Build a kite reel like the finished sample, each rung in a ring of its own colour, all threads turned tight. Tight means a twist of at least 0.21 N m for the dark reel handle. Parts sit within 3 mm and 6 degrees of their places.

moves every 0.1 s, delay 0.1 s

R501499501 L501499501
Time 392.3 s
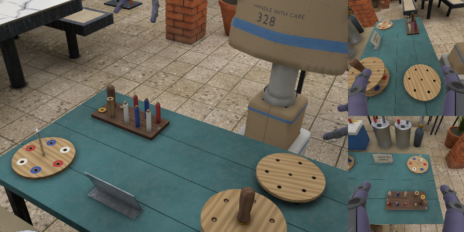C535 R471594527458567439417498555126t500426646i500574647e495552623 L597620414430556543555505583126t500575646i500426647e683580426

R501496501 L501496501e494504498
R501490502e504486501 L500490501e490506497
R501486502e506479502 L500486502e488503497
R501488501e505481501 L501488502e491498498
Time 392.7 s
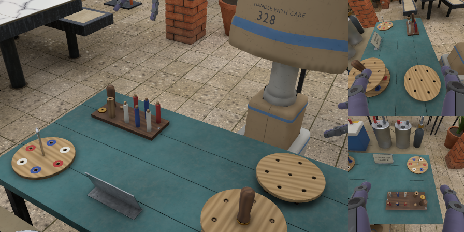C535 R471591527458568439417498555126t500426646i500574647e496547623 L597617414430556543555505583126t500575646i500426647e681581426

R501493501e503488500 L501493502
Re501496500
hold
hold
hold
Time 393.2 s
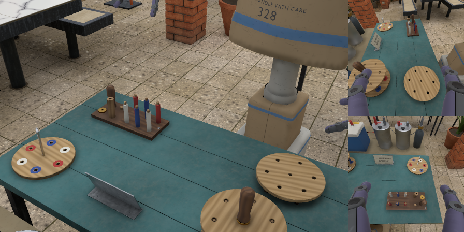C535 R471590527458568439417498555126t500426646i500574647e497545624 L597615414430556543555505583126t500575646i500426647e680581426

B499497503
B497490508
B494483514
B492477519
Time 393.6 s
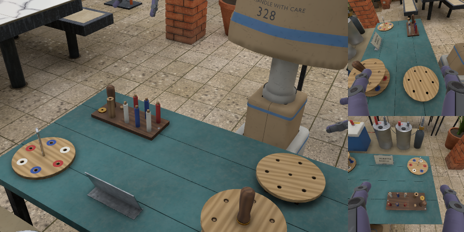C535 R470590527460568438415498553126t500426646i500574647e493545625 L598616417429556542554505584126t500575646i500426647e680581431

B491470525
B489464530
L499499501 B487459534
B486454538
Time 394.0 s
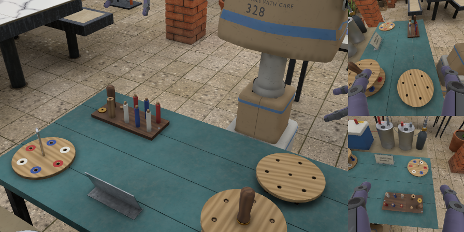C535 R462590528465568435411498546126t500426646i500574647e477545627 L599616429425556536546505589126t500575646i500426647e680581450

B485449542
B484446545
B484444546
B483442547
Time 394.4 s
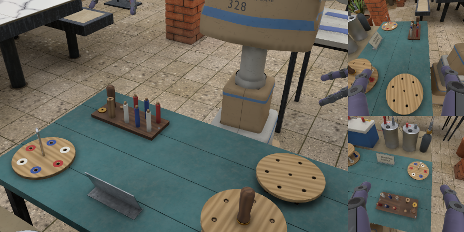C535 R450590528474567431406498533126t500426646i500574647e452545628 L599615449421556525534505594126t500575646i500426647e677581480

B483441548
B483440550
B483443548
B483443547
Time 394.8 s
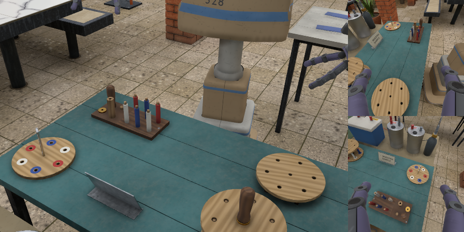C535 R437590526485568428402498519126t500426646i500574647e424544625 L597615470418556513519505598126t500575646i500426647e669581512

B484445545
B485449542
B486452539
B487458534
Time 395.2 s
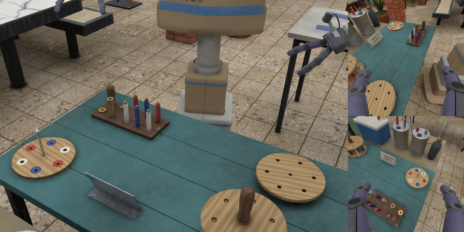C535 R426590523494568426400499506126t500426646i500574647e401544619 L591615487417556503507505600126t500575646i500426647e658581539

B489464531
B490468527
B492476520
B494482515
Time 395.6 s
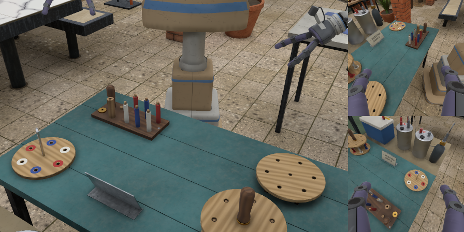C535 R419590520500568426400499498126t500426646i500574647e387544614 L587615498418556496499505600126t500575646i500426647e649581554

B497489510
B499496504
hold
hold
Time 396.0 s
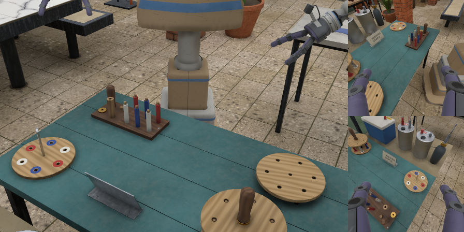C535 R419590519502568426400498496126t500426646i500574647e384544613 L587616500418556495497505600126t500575646i500426647e647581558

hold
hold
hold
hold
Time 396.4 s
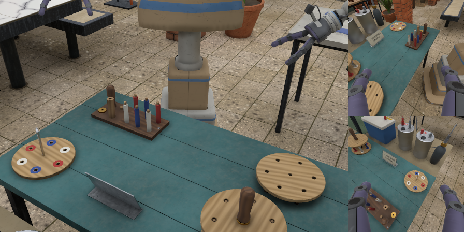C535 R419590519502567426400498496126t500426646i500574647e384545613 L587615500418556495497505600126t500575646i500426647e648581558

hold
R503499500501507489500t500512500i500488500
R506500498503515477500
R508501497504522468500t500511499i500489499
R509501496504526462500t500507499i500490499
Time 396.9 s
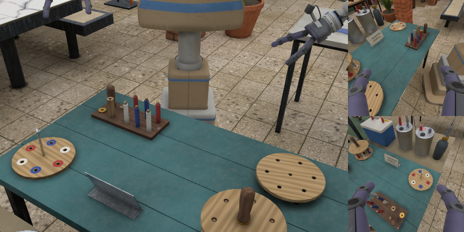C535 R420590518506569428403521512110t500437646i500563647e383545612 L587615500418556495497505600126t500575646i500426647e648581558

R510502496505528459500t500506500i500489500
R510503497506529458500t500506500i500488500
R510505498508530459500t500506500i500488500
R509507498510531458500t500507500i500488500
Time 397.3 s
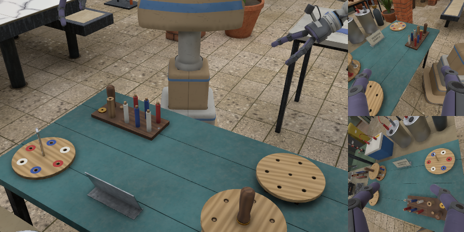C535 R425592516517567428445567549089t500445646i500550647e381551610 L587615500418556495497505600126t500575646i500426647e648581558

R509509498511530459500t500507500i500488500
R509509498511529460500t500508500i500488500
R508511499512530460500t500508500i500490500
R508513500513530461500t500508500i500495500
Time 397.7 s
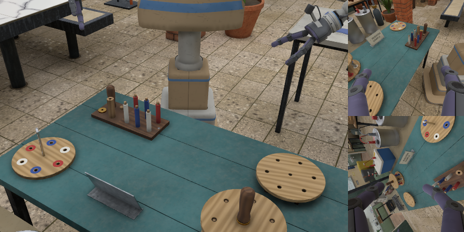C535 R429596515526566429517569570066t500454646i500536647e379559607 L587616500418556495497505600126t500575646i500426647e648581558

R508515501514531460500t500508500i500496500e495536487
R507516502515530461500t500507500i500499500e497555478 Le499499499
R507517502515530461500t500505499i500489498e501554481
R505521503516531462500t500504500i500499500e503540493
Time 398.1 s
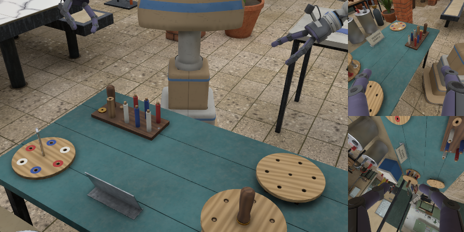C535 R433603514533563430577525558052t500463646i500532647e377580600 L587616500418556495497505600126t500575646i500426647e648580558

R505521504517530463500t500502500i500498500e503523501
R506521504517530463500t500511499i500490498e503519504
R506522504517530464500t500503500i500503500e505524503
R505524504518530464500
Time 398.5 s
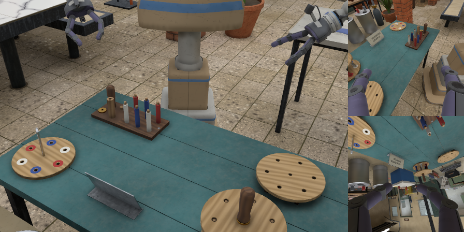C535 R436613515535561429592465516037t500471645i500524645e379591601 L587615500418556495497505600126t500575646i500426647e648580558

R505525505519531463500
R505526505519531463500
R505527506518530465500
R505530507519531465500
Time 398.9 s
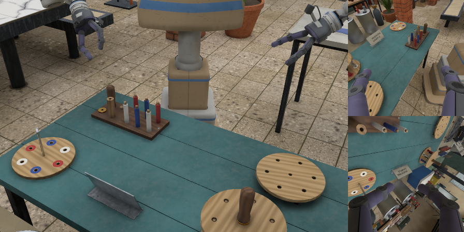C535 R438624516537561430555425464045t500469646i500531646e383604605 L587616500418556495497505600126t500575646i500426647e648580558

R505531507519531465500
R505532507519532465500
R505532508519532466500
R505533509519532466500
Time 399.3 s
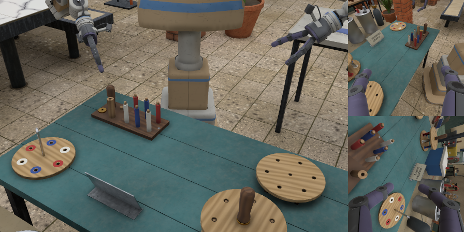C535 R440638518536561430488428431046t500469646i500531646e390616611 L587615500418556495497505600126t500575646i500426647e648580558

R505536510520533466500
R504536510520533467500
R504536509519533467500
R504533509517530470500
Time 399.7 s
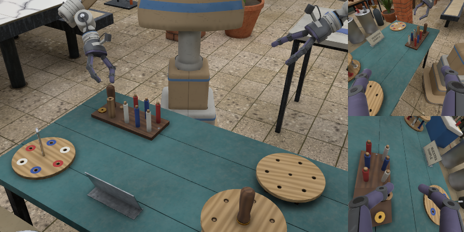C535 R442655522534564431427471438046t500469646i500531646e401627620 L587615500418556495497505600126t500575646i500426647e648580558

R503527507512519481500
R501521504505509491500
R500512502
hold
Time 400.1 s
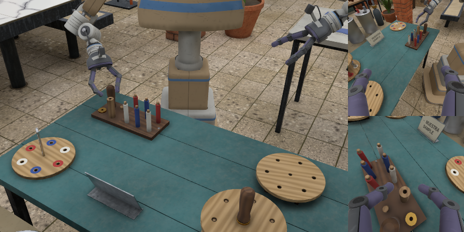C535 R444666524533565432410500456046t500469646i500531646e409632624 L587616500418556495497505600126t500575646i500426647e648580558

hold
hold
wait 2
R499497501
hold
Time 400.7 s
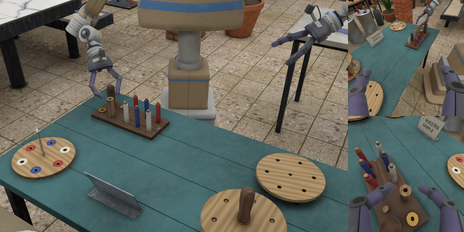C535 R444666524533565432410500456046t500469646i500531646e408632624 L587616500418556495497505600126t500575646i500426647e648580558

hold
hold
R500505502501500500500t500504500i500496500
R500512502
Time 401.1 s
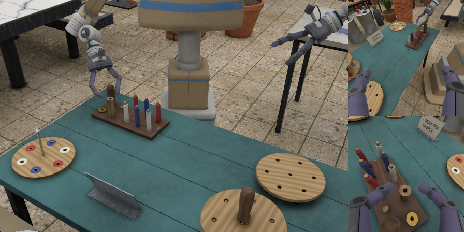C535 R443666524533565432410500456045t500469646i500531646e409632624 L587616500418556495497505600126t500575646i500426647e648580558

R500513501t500504500i500496500
R500511501t500504500i500496500
R500508501t500504500i500496500
R500506501t500504500i500496500
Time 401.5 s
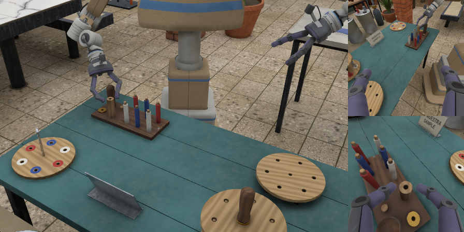C535 R444672524533566433410500456035t500475646i500526646e412634626 L587616500418556495497505600126t500575646i500426647e648580558

R500503501t500504500i500496500
Rt500504500i500496500
Rt500504500i500496500
Rt500504500i500496500
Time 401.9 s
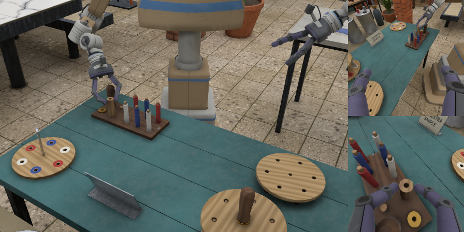C535 R444673524533566433410500456025t500480646i500521646e413634626 L587616500418556495497505600126t500575646i500426647e648580558

R499494501t500499500i500501500
R499488501t500508497i500488496
R500480501t500516493i500475489
R499473499t500523490i500467484
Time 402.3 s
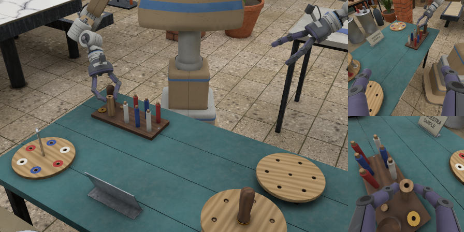C535 R444669525533566432410500456021t500482645i500519646e410632625 L587616500418556495497505600126t500575646i500426647e648580558

R491470491500503500500
R483471481500505500500t500522490
R476475472500506499500
R471480467500506499500
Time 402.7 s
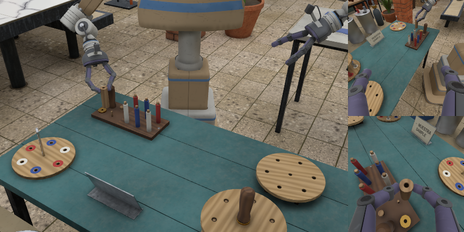C535 R437657516529566431407500462019t500482645i500518645e400627614 L587616500418556495497505600126t500575646i500426647e648580558

R469482465500506500500
R469482464500507501500
R469483465499508500500
R469484465499508500500
